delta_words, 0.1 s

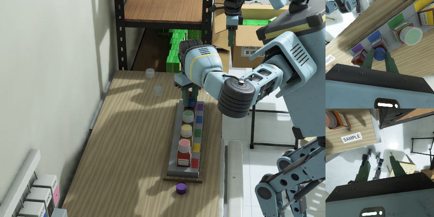R 281 922 1918, 1 100 0, 11 0 99, 56. L 91 976 1524, 0 100 -1, -80 0 -60, 31. Base. Camera 1102, 0 55 83, 100 1 0

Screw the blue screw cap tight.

R right 0 L right 0 cw 2 close 6 B500500500
